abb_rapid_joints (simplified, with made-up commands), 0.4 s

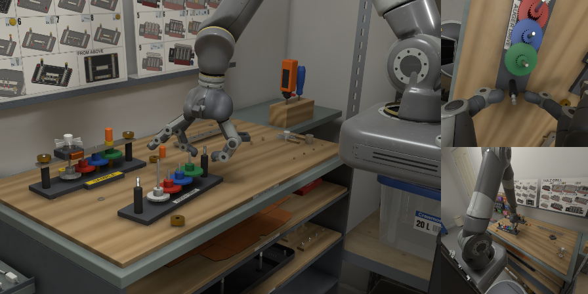R joints 8 29 27 124 -36 33 16, 502 121 956, 7 2 -100, 96 26 7, 34, tips 0 -30 158, 30 124 157, 0 27 160, -30 124 157. Torso joints 836. Base. Camera -183 1071 1375, 53 -79 -32, -82 -57 4
MoveAbsJ [8.3,28.7,26.9,123.7,-35.9,33.2,15.8], v10, fine, tool0;
g_MoveTo 34.1;
Set_thumb [0.0,-30.3,158.0];
Set_index [30.3,123.9,157.2];
Set_middle [0.0,27.2,159.9];
Set_ring [-30.3,123.9,157.4];
Set_torso [835.7];
Set_base [0.0,0.0,0.0];

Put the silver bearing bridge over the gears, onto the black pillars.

MoveAbsJ [14.4,26.0,28.9,120.4,-32.6,39.9,7.3], v150, fine, tool0;
g_MoveTo 34.6;
Set_thumb [0.0,-30.9,158.1];
Set_index [30.3,123.8,157.0];
Set_middle [0.0,27.3,159.8];
Set_ring [-30.3,124.0,157.1];
